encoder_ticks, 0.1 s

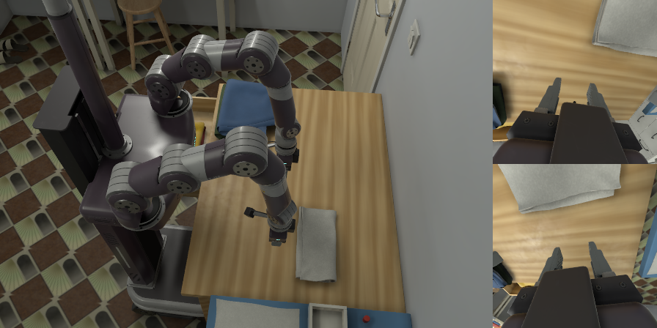R joints -5 58 -6 116 38 15 -33, 429 -118 931, -2 16 -99, 1 -99 -16, 52. L joints -8 49 11 107 35 15 -25, 428 102 930, 0 -14 -99, 1 -99 14, 52. Torso joints 831. Base. Camera 414 -690 2140, -8 56 -83, 99 12 -1
1986,2703,1981,3369,2484,2222,1676,52,1952,2603,2176,3262,2443,2214,1768,52,831,0,0,2048

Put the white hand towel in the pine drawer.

2037,2747,1958,3294,2369,2270,1746,52,1913,2668,2121,3192,2367,2255,1893,52,831,0,0,2048
